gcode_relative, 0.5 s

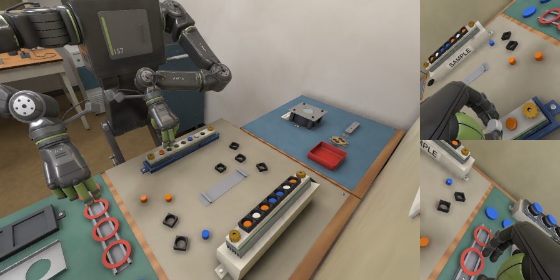R 447 -310 118, 0 0 -100, 100 -1 0, 25, tips 15 26 124, 23 67 125, 6 67 126, -10 40 66, -21 40 59. L 347 -47 80, 0 -1 -100, -100 1 0, 12, tips 15 -33 124, 23 -61 125, 6 -60 125, -10 -41 58, -22 -41 52. Base. Camera 870 -289 520, -60 52 -61, 65 76 1

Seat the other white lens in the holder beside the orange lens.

T1 G91 G1 X-0.1 Y-0.4 Z-0.1 A0.0 B0.0 C0.0 S25.8
T2 G91 G1 X2.0 Y10.8 Z-11.3 A0.4 B0.1 C0.5 S0.0
T2 M100 (thumb) 0.0 1.9 0.9
T2 M100 (index) 0.2 -1.1 1.0
T2 M100 (middle) 0.1 -1.7 1.6
T2 M100 (ring) -0.9 -1.4 -1.7
T2 M100 (little) -0.3 -0.9 -0.8
